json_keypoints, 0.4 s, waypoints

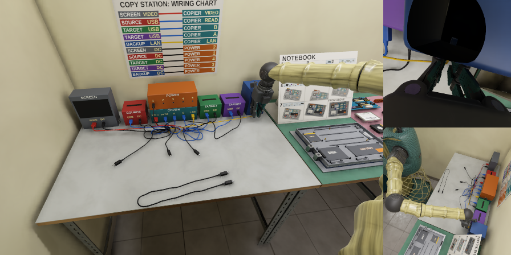R 783 -596 848, 11 -1 -99, -18 -98 -1, 14. Base. Head -18 40. Camera 129 -27 1414, 73 -24 -64, -31 -95 0
{"arm": {"points": [769.7, -595.0, 967.7, 785.7, -579.7, 848.5, 779.5, -612.8, 848.2]}, "base": [0.0, 0.0, 0.000], "head": [-0.320, 0.699]}

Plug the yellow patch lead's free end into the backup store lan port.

{"arm": {"points": [772.2, -593.9, 967.0, 788.3, -584.6, 847.8, 783.8, -608.5, 847.8]}, "base": [0.1, 0.0, 0.001]}
